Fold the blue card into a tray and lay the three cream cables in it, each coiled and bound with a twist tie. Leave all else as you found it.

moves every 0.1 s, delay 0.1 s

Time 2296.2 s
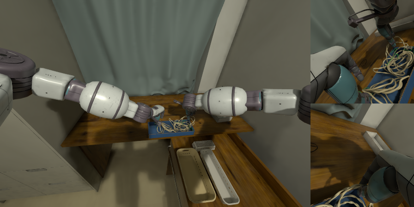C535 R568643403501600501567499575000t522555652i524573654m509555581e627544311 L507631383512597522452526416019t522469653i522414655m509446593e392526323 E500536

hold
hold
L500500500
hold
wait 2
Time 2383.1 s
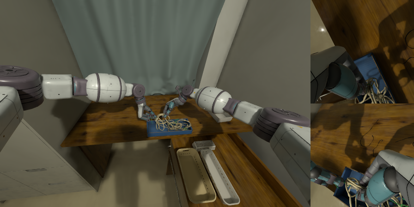C535 R518633397448552433464558573000t522546654i527564655m509556579e613573317 L496632392578562508557424530000t520449654i525436655m509444579e390537324 E500536

L500501501474480497500e513514507
L500500501474481497500
L500499502475481498500
L500501501475481497500
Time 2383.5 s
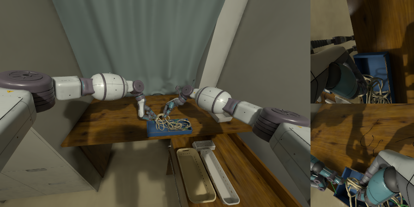C535 R518633398448552433464558573000t522546654i527564655m509556579e613573317 L496632392578562508539441570000t520449654i525436655m509444579e396542327 E500536

L501500501475481497500e509517504
L500500501479484497500
L500500501489492499500e504504501
hold
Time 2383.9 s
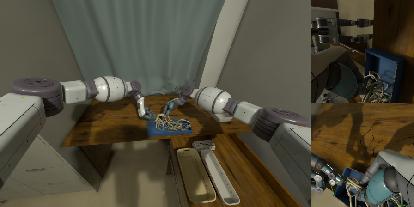C535 R518633397448552433464558573000t522546654i527564655m509556579e613573317 L497632392578562508517466593000t519449654i525436655m509444579e399548328 E500536

hold
L500501499500500499500
hold
hold
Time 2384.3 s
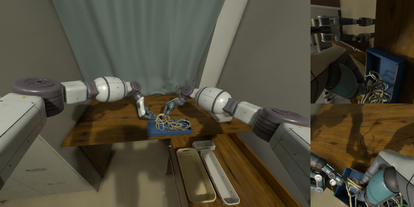C535 R518633397448552433464558573000t522546654i527564655m509556579e613573317 L497632392579561508517467593000t519449654i525436655m509444579e400549328 E500536

L500500500
hold
hold
Lt504478491i504521491m500501502
Lt503498497i500498499m500502508
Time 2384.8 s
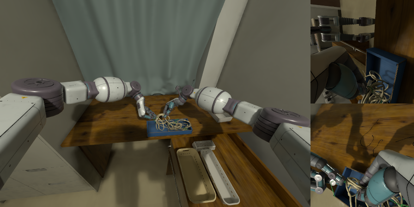C535 R518633397448552433464558573000t522546654i527564655m509556579e613573317 L497632392579561508517467593000t519449654i525436655m509444579e399549328 E500536

Lt502514499i497481501m500501509
Lt502517500i498480500m500500508
Lt502519501i498480500m500500507
Lt500509500i499493499m500500503
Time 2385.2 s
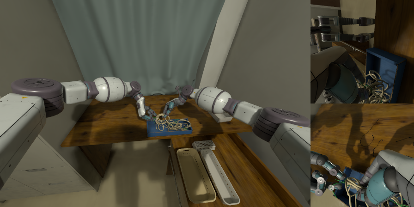C535 R518633397448552433464558573000t522546654i527564655m509556579e613573317 L497632392579561508517467593009t521462653i523420655m509445589e399549328 E500536

Lt500502500i500499500m500500503
Li500502500
Li500502500
Lt500499500
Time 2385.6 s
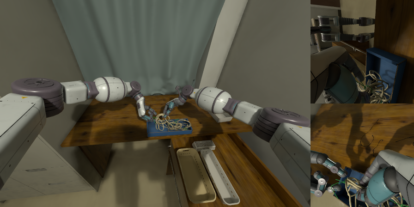C535 R518633397448552433464558573000t522546654i527564655m509556579e613573317 L497632392579561508517467593016t521467653i523416655m509446592e399549328 E500536

hold
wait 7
L496497499502502501500
L493494499505504501500
L490492499506504501500
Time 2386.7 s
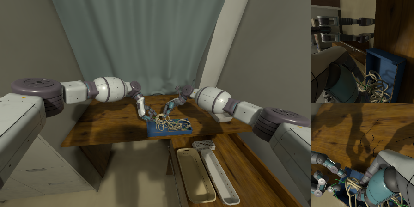C535 R518633397448552433464558573000t522546654i527564655m509556579e613573317 L496632392578562508518466592015t521467653i523417655m509446592e399548328 E500536

L490493499506504500500
L490493499506505500500
L491493499506505501500
L491492499507506501500
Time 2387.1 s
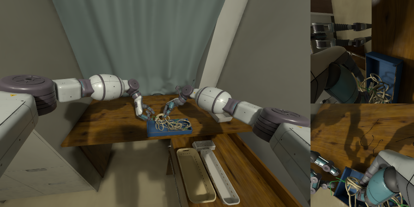C535 R518633397448552433464558573000t522546654i527564655m509556579e613573317 L492629392579561508524458587015t521467653i523417655m509446592e395545326 E500536

L491493499509507501500e491487495
L492494499511509501500e492485495
L493494499514511502500e491486494
L493495499517513502500e488488493
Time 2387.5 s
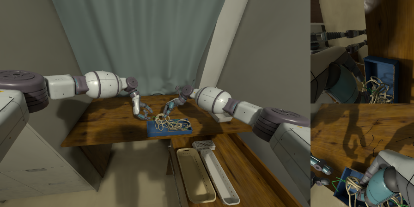C535 R518633397448552433464558573000t522546654i527564655m509556579e613573317 L489626391579561508533448578015t521467653i523417655m509446592e391540324 E500536

L494497499520515502500e487486492
L496499499523518503500
L497497500525519503500
L497498499526520503500
